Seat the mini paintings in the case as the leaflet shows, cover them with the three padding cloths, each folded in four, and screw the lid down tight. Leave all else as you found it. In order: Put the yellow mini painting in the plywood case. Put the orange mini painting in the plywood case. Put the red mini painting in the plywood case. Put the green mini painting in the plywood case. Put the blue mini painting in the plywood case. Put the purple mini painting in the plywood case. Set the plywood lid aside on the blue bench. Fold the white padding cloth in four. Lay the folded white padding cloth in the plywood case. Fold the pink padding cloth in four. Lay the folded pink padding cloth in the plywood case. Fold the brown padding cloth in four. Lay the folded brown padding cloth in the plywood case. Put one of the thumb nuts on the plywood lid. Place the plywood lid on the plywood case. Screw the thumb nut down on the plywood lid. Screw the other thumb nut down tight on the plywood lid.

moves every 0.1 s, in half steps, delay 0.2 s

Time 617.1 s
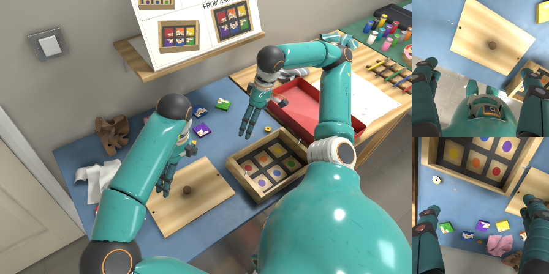C551 R547663406499600499447499415126t500425646i512574647m488574647e609626439 L486657352499600500553500585126t500575645i512426647m488426647e466613282

hold
B500500497
B501500488
B501501476
B502502465
B502502455
B503502445
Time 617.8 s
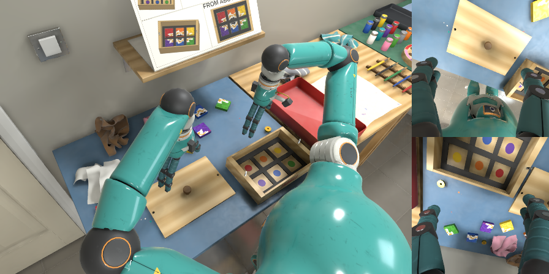C551 R552663407500600499442499418126t500425646i512574647m488574647e614626438 L488657357500600500557500582126t500575645i512426647m488426647e465613287

B503502437
B504503431
B504503428
B504503425
B504503424
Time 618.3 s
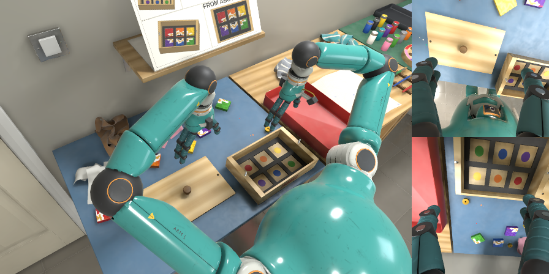C551 R575663412499600500425499434126t500425646i512574647m488574647e640626428 L501657378500600500575500566126t500575645i512426647m488426647e462613313

B504503425
B504502428
B503502433
B503502440
B503502448
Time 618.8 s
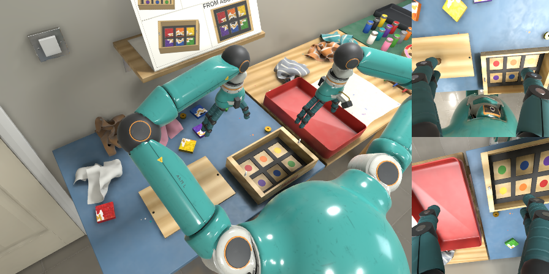C551 R603663410499600500409499458126t500425646i512574647m488574647e671627407 L523657399500600500590500543126t500575645i512426647m488426647e467613348

B502502457
B502502467
B501501479
B500500491
hold
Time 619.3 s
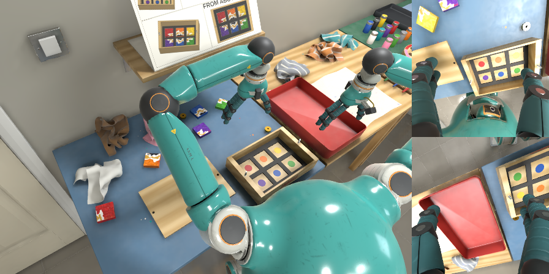C551 R620663406499600500404499474126t500425646i512574647m488574647e687627389 L539657408500600501596500527126t500575645i512426647m488426647e476613369

hold
hold
hold
hold
L480504501500506500500t500493500i500507500m500507500
L459510502500512500500t500488500i500512500m500512500
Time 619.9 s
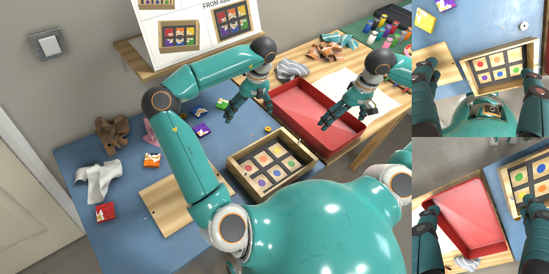C551 R620663405499600500403499474126t500425646i512574647m488574647e689626388 L540657408500600501597500526126t500575645i512426647m488426647e477613370

L441514504500516500500t500489500i500511500m500511500
L432520505500520500500t500491500i500511500m500511500
L428526506500522500500t500493500i500511500m500511500
L426532505500522500500t500494500i500511500m500511500
L427538508498520499500t500494500i500511500m500511500e455526471
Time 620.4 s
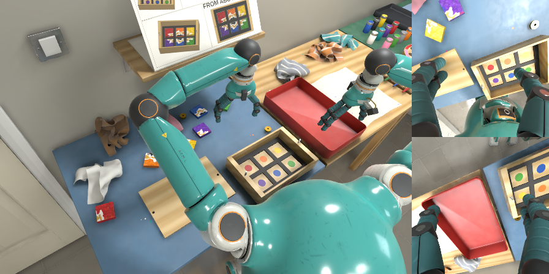C551 R620663405499600500403499474126t500425646i512574647m488574647e689626388 L528660409500600501599500514106t500562646i512439647m488439647e468618367

L430544506497520501500t500494500i500504500m500504500
L432548505499520502500t500493500i500504500m500504500
L436552507502518501500i500499500m500500499
L440556508500516500500t500497500i500506500m500506500
L444558507500514500500t500500499i500502500m500502500
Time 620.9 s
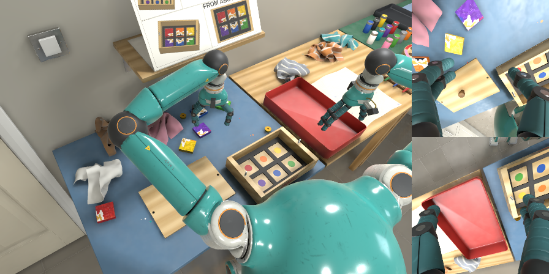C551 R621663405499600500403499474126t500425646i512574647m488574647e689626387 L508671410500600500600500494084t500553646i512452647m488451647e456626359

L453562506500512500500t500500499i500501500m500502500
L462562505500510500500t500489500i500507500m500508500
L471556504500508500500t500497500i500499500m500499500e488514487
L478550503502506501500i500499500e491512490
L484542503502504501500
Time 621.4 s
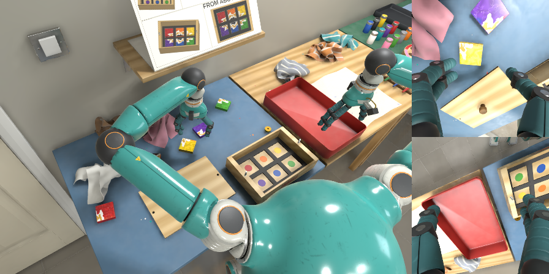C551 R620663405499600500403499474126t500425646i512574647m488574647e689626387 L494688412500600500598500481075t500548645i512455647m488456647e448635354

L489534502500504500500
L495520502
hold
L500500500
hold
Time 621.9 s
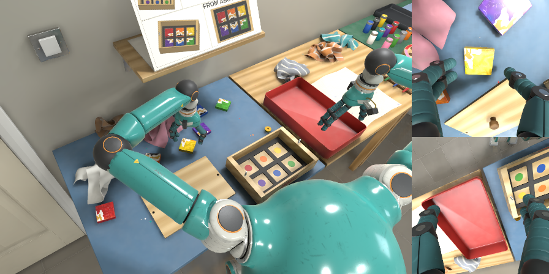C551 R620663405499600500403499474126t500425646i512574647m488574647e689626388 L490698413500600500597500477075t500547645i512455647m488454647e447638352

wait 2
L500502500
L500506500
L500510500
L499512502
L499512502
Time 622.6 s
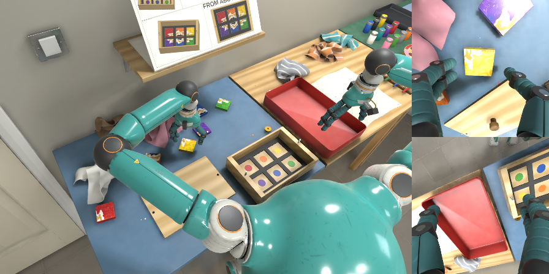C551 R620663405499600500403499474126t500425646i512574647m488574647e689626388 L490699413500600500597500477075t500547645i512455647m488454647e447638352

L497512501
L498512499
L500510500
L500510500
L499512502
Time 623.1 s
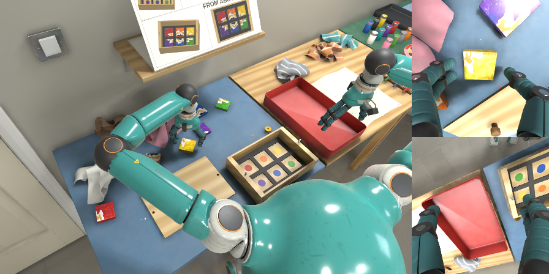C551 R620663405499600500403499474126t500425646i512574647m488574647e689626388 L489702413500600500597500477075t500547645i512455647m488454647e446640353

L497512501500498500500
L497510501
L498510499
L500512500
hold
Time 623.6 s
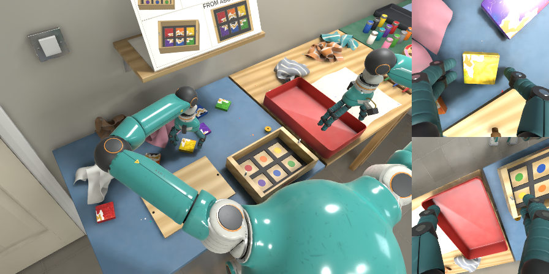C551 R620663405499600500403499474126t500425646i512574647m488574647e689626388 L489705413500600500598500478075t500547645i512455647m488454647e446641353

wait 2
Lt500495500i500504500m500505500
hold
Lt500495500i500505500m500505500
Lt500495500i500505500m500505500
Lt500495500i500505500m500505500
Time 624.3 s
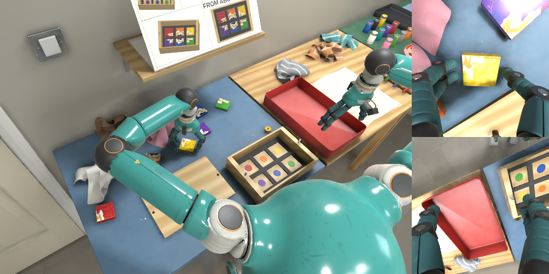C551 R620663405499600500403499474126t500425646i512574647m488574647e689626388 L489707413500600500597500478067t500543645i512458647m488458647e446642353

Lt500495500i500505500m500505500
Lt500495500i500505500m500505500
Lt500495500i500505500m500505500
Lt500495500i500505500m500505500
Lt500499500i500501500m500501500
Lt500496499i500503499m500503499
Lt500492499i500506499m500506499
Lt500489498i500508499m500508499
Li500508499
Lt500489498i500509499m500509499
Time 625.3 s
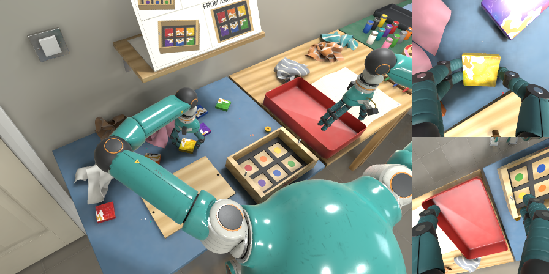C551 R620663405499600500403499474126t500425646i512574647m488574647e689626388 L489707413500600500598500478051t500535645i512466647m488466647e446642353

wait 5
L502478501501496498500
L504458499501490498500
L511450500500482500500
L520452499500474500500
L528458499499468502500e515474512
L534464500499466502500
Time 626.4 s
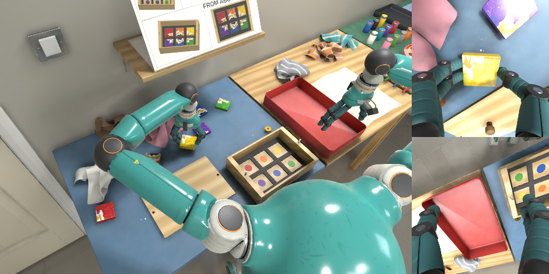C551 R620663405499600500403499474126t500425646i512574647m488574647e689626388 L490699413501600500599499485051t500535645i512466647m488466647e447639353

L536470500502466501500
L539474499502466501500
L541478498502464501500
L543480499502464501500
L543482499502466501500
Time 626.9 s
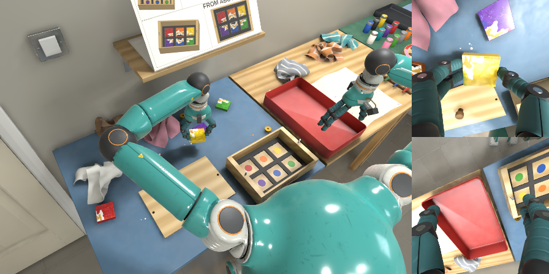C551 R620663405499600500403499474126t500425646i512574647m488574647e689626388 L499690413500600501598500517051t500535645i512466647m488466647e451634356

L545484499502466501500
L546486497502464501500
L548488498503464499500e527480520
L548490498503466499500
L548490498502466501500
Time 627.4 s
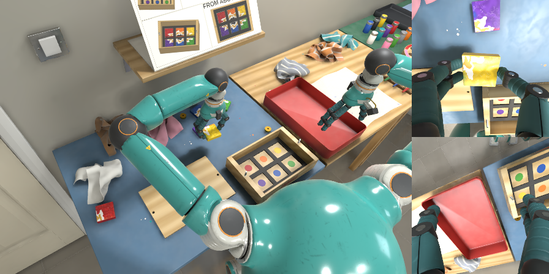C551 R620663405499600500403499474126t500425646i512574647m488574647e689626388 L512685413498600503587500550051t500535645i512466647m488466647e456630362

L548494498502464501500
L548496498503464499500
L548496498503466499500
L548496498503466499500
L548498496504466499500
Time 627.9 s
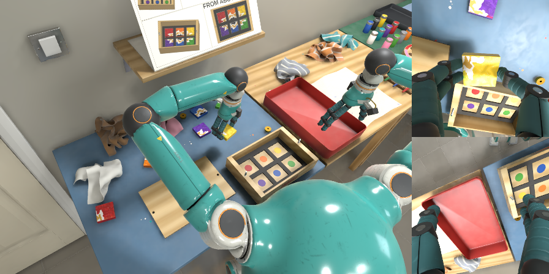C551 R620663405499600500403499474126t500425646i512574647m488574647e689626388 L525683412497600505565498576051t500535645i512466647m488466647e465625368

L551500495504464499500
L555500494503464499500e544480520
L559500496503466499500
L562500495504466499500
L564502493505466498500
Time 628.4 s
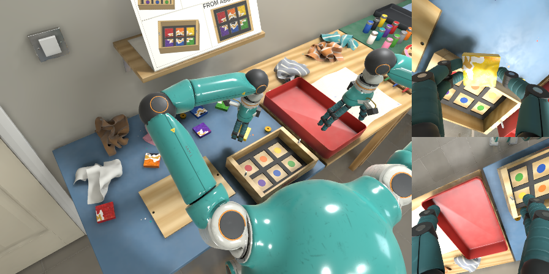C551 R620663405499600500403499474126t500425646i512574647m488574647e689626388 L539682411496600507537495593051t500535645i512466647m488466647e475621374

L564502493505464498500
L562502493504464499500
L562502493504466499500
L560502492505466498500
L556504493505466498500e556484505
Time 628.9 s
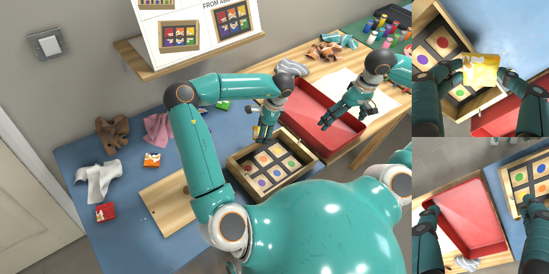C551 R620663405499600500403499474126t500425646i512574647m488574647e689626388 L557683410494599509504491599051t500535645i512466647m488466647e490617380

L553504494505466498500e554484503
L547504494505466498500
L538508495505466498500
L529516498506466496500
L520526499506470496500
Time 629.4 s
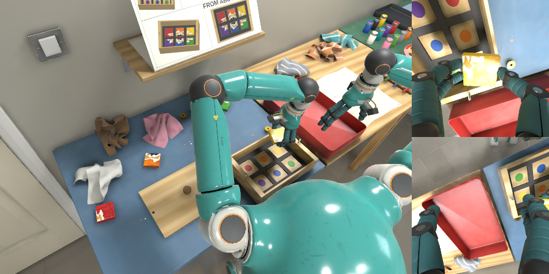C551 R621663405499600500403499474126t500425646i512574647m488574647e689626388 L572684408492599512471486595051t500535645i512466647m488466647e506614382

L511540500504476499500
L506550500503484499500
L503548499503488499500
L501538498503492499500
L501522498
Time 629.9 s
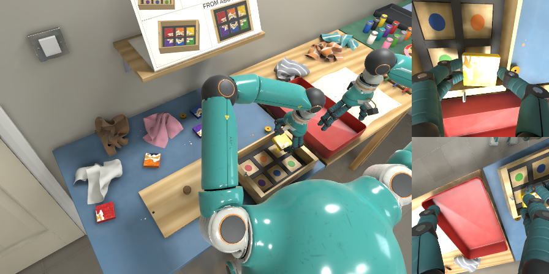C551 R621663405499600500403499474126t500425646i512574647m488574647e689626388 L577693408491599514448483584051t500535645i512466647m488466647e512615384

L500506500500498500500
hold
hold
hold
L501502503499500504500
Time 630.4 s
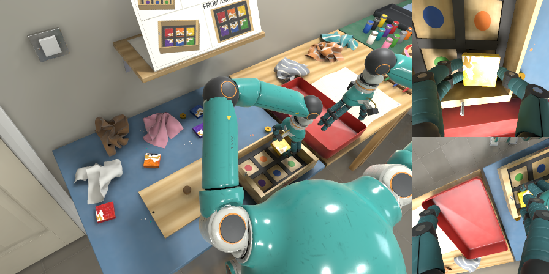C551 R620663405499600500403499474126t500425646i512574647m488574647e689626388 L577698408491598515444483581051t500535645i512466647m488466647e513617385

L502506505497498509500
L504508506496498511500
L504510506495498509500
L502510505497498509500
L501510504497498509500
